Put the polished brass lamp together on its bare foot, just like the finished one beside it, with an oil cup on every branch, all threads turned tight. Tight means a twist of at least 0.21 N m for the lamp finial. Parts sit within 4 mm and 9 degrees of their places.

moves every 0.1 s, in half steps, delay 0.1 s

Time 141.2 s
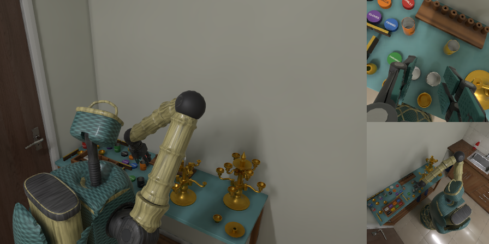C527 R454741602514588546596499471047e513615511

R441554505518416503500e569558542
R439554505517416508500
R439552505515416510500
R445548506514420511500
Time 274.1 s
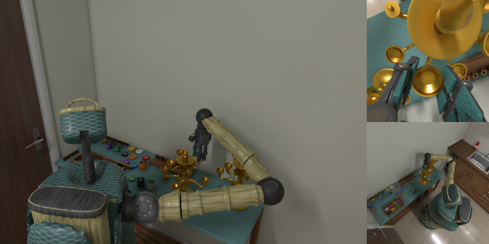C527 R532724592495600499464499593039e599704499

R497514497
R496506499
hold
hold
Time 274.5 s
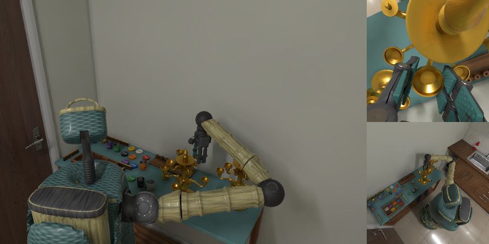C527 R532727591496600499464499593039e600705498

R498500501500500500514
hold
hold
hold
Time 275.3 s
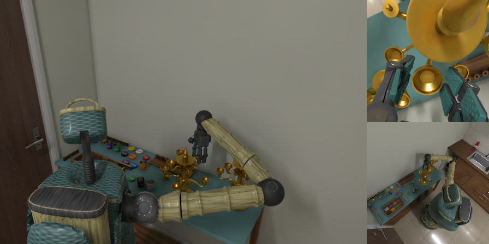C527 R532725592496600499464499593054e600705499

R487438514500504500500
R469454536500508500500
R451482560498512501500
R436504579499516502500e476448580
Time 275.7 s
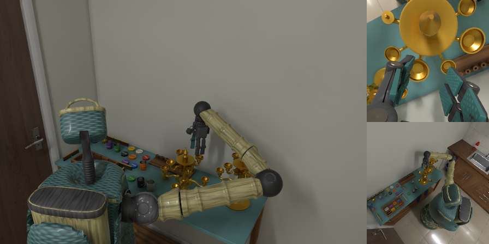C527 R527715597495600499468499595054e598697504

R426514588499520502500
R421518592501522502500
R417516595501522504500
R414518596501520504500
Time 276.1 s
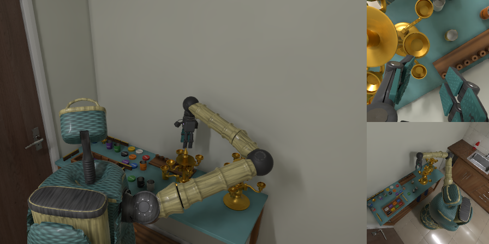C527 R512717616494600498482501598054e591684523

R415520596501520504500e447462597
R412520592503522503500e445470595
R411524588503522503500e442474592
R410524585503520503500e437476589
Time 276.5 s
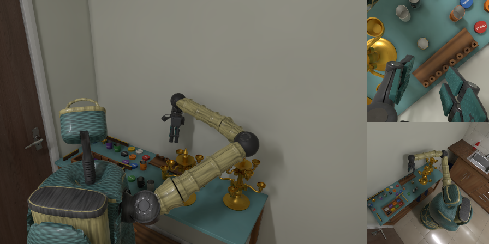C527 R494721636492600499498501600054e579675544

R408528583503522503500e434480588
R404530578503522503500e431484585
R403532574501522504500e428488582
R400534571501522504500e425492578
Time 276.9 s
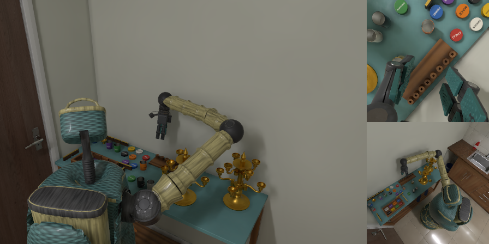C527 R474727654490599501514500599054e564670564

R399538567503522503500e422498577
R398540563503520503500e423502572
R397540561503520503500e418504570
R398540563503522503500e413504567
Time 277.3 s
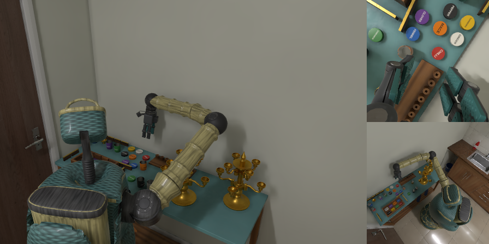C527 R453735668488599503529501596054e547669581

R398540563503522503500e412510563
R396538564503522503500e408514562
R395540562503522503500e405518559
R398540563503520503500e403518553
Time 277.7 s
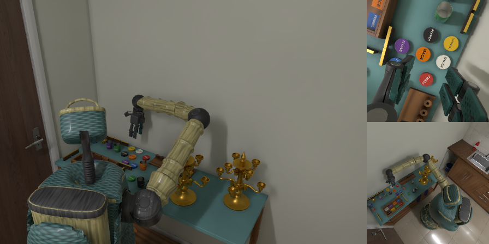C527 R431743682487599505544501590054e527671596

R398540563503520503500e400524550
R398538563505522503500e397528547
R397540561505522503500e394532544
R397540561505522503500e388534539
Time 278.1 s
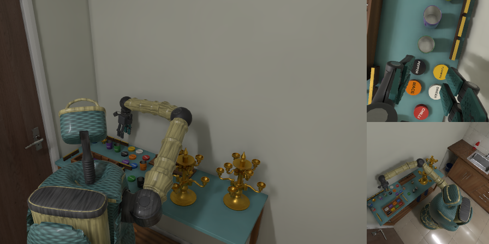C527 R409752696487599509557500582054e505676607

R400540563503522503500e385540534
R398540563503522503500e379548529
R400538563505520503500e378550523
R412534555504518501500e387550514
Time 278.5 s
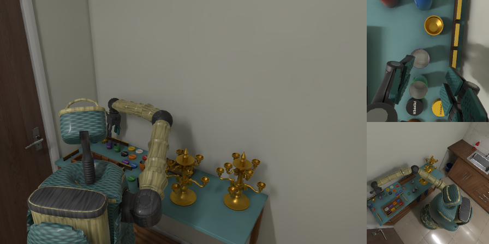C527 R388760709487598511569501572054e479685615

R427528544504516501500e406546507
R451520531504510501500
R470512519504506501500
R488502510
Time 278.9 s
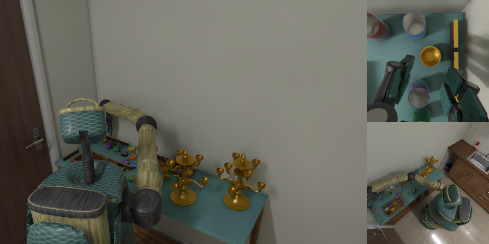C527 R374766718487598514576500565054e458695617

R497500503
hold
hold
hold
R502500499
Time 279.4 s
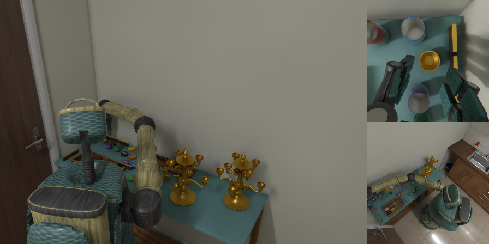C527 R373766719487598515576500565054e455696617

R499506504
R495516512
R488534516
R484552517500502500500
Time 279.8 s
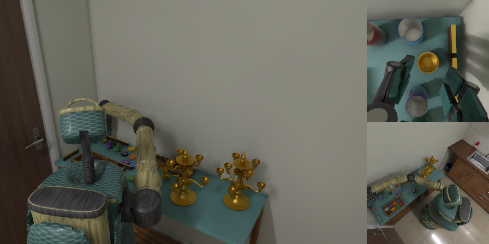C527 R372768720487598515576500565054e454698618

R487558514
R494554508500500500500
R498540501
R498524499
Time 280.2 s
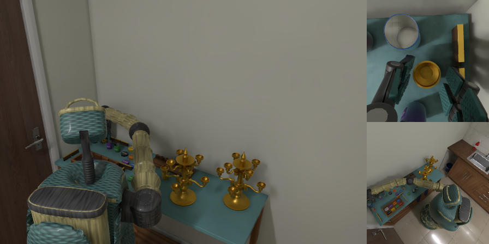C527 R370780723487598515577500564054e448707618

hold
R498502501
R500502500500500500460
R500502500500500500460
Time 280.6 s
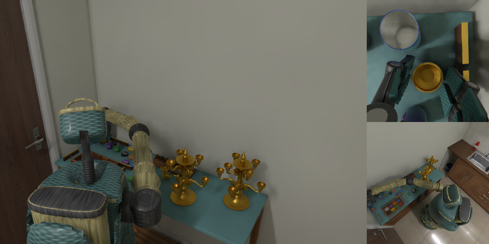C527 R370782723487598515577500564054e447708618

R500500500500500500460
R499500498500500500490
R499496498500500500490e505506503
R500492500500500500490e504504501
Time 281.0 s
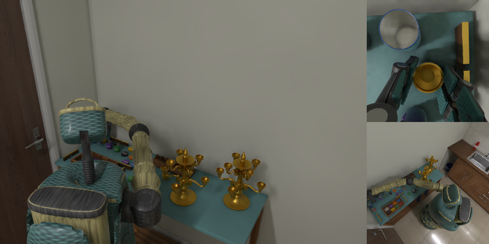C527 R370782723487598515577500564042e447708618

R501484502
R500474500
R499458498
R502440499
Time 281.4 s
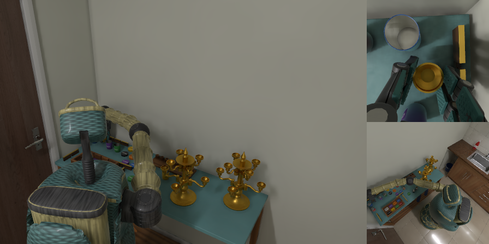C527 R370778723487598515577500564042e448708618

R505420494500498500500
R510410485500494500500
R527412465500484500500e563434496
R547430438500470500500e607430496
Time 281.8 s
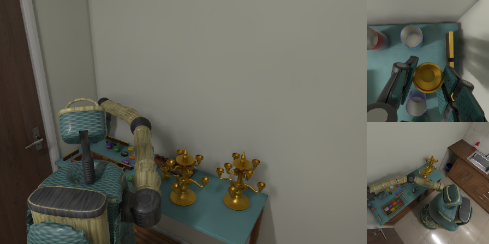C527 R371761720487598515575500567042e450698617

R562442419498462501500e630430489
R569446407496458501500e632436482
R569448403496456499500e625448478
R570450404498454499500e621456471
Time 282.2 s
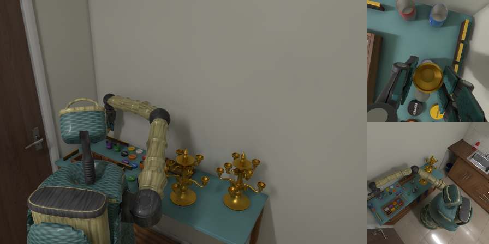C527 R384749703483598511553499585042e476682614

R570448404498454499500e614466469
R574448403498456499500
R574448403496456499500
R572448404496456499500e598480459
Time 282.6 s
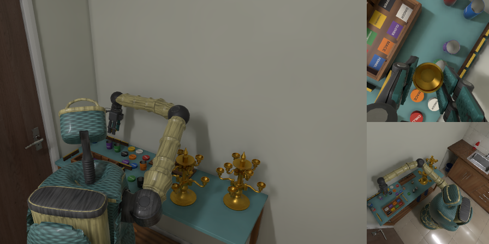C527 R400738682482598506523498597042e501673607

R570450404498456499500e594486458
R570450404498456499500e591488455
R570450404498454499500e585490454
R568450405498454499500e580494454
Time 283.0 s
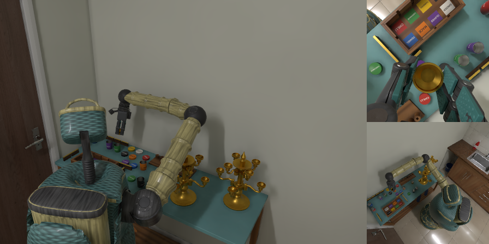C527 R413729664481598500495499600042e522669597

R570450404498456499500e577496450
R570448404498456499500e575498449
R572448404498454499500e572500448
R570450404498456499500e568500447
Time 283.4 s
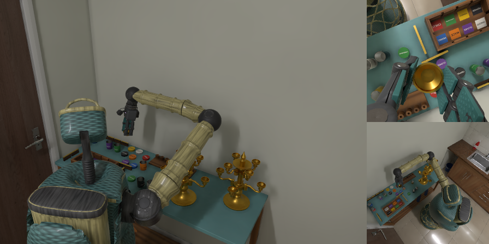C527 R429717641483598494460499591042e540668586

R570450404498456499500e565502444
R570450404498456499500e561504445
R572452406499454498500e560508443
R576456405499454498500e562512440
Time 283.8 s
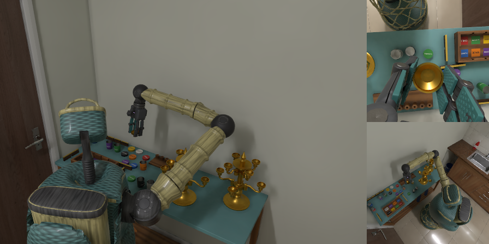C527 R444706621486598489432499574042e555668573

R581468406497454497500e562520440
R586478408497452497500e563528438
R591490411498452499500e566538433
R596500414498452499500
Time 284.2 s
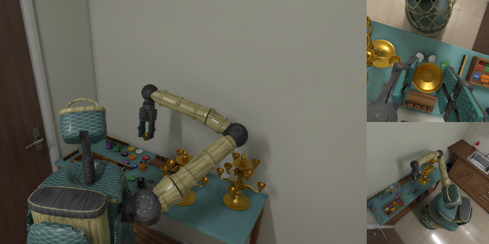C527 R462700601492599486411499546042e569672559

R597512418499452498500
R596524424499454498500e566540404
R600532427498456499500e561544397
R600536429498456499500
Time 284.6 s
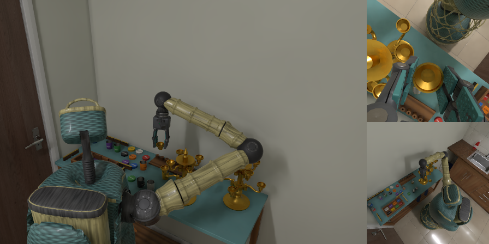C527 R483704583497599485401499514042e583681541

R601538431499456498500
R599538433499456498500
R583532442499462498500
R557522460499474498500e521536429
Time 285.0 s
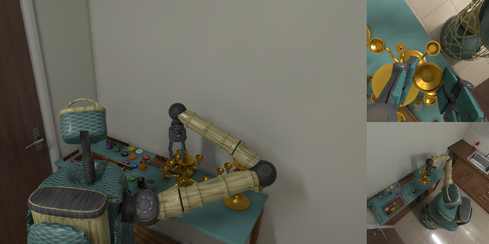C527 R504712568502599485402499482042e595695518

R534514475498484499500e511510445
R529512479498486499500e508504448
R529510479499486498500e508504448
R526508482502490499500e504502451
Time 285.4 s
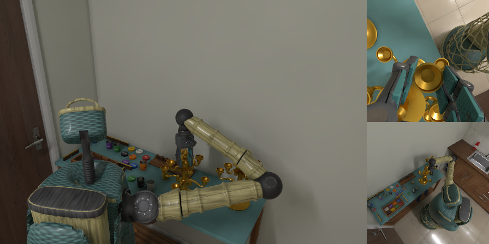C527 R512715562504599485405500469042e598700504

R518506489502492499500e503500462
R507502494e501498481
hold
hold
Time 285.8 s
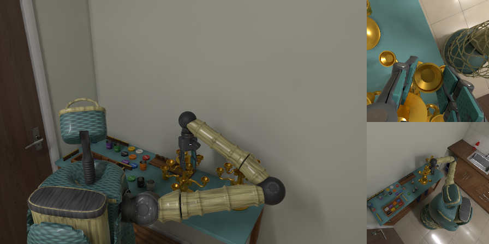C527 R516716560505599486406500465042e599701496

hold
R507502510
R515506523
R519514528
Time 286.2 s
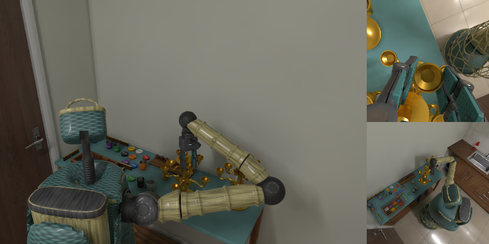C527 R517717562505599486406500465042e599701496

R516522525
R508526514
R502526506
R499522502
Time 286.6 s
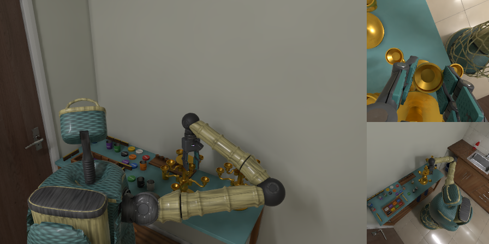C527 R520722566505599485406500465042e599703497

R497518503
hold
R498502501
hold
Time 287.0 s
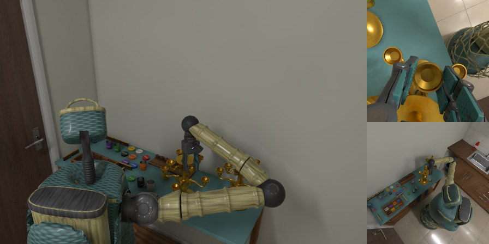C527 R520725566505599486406500465042e600704496

hold
R498500501500500500512
hold
hold
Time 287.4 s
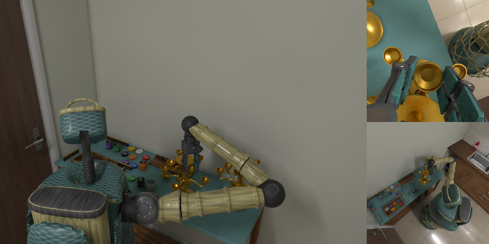C527 R520725566505599486406500465051e600704496

hold
R498492501
R499480502
R493458504
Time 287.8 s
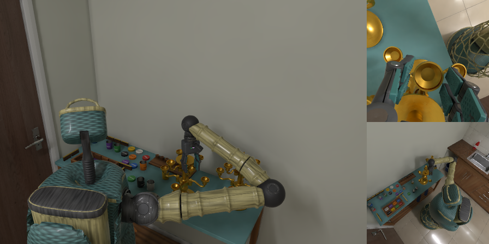C527 R519724566505599486406500465054e600704496

R485432504
R464424498
R435430486
R414440471499500498526
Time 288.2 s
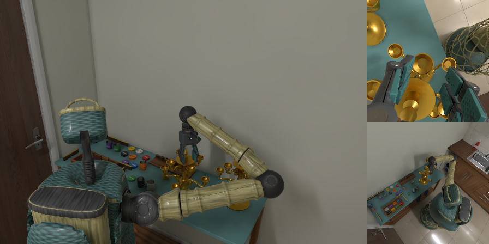C527 R514711567505599486406500465054e598695500

R404446464
R406452465
R418460470
R437472477
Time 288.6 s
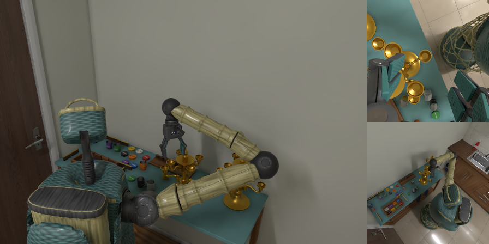C527 R495699560507599487406502465080e591677508

R460482485
R477490492
hold
hold
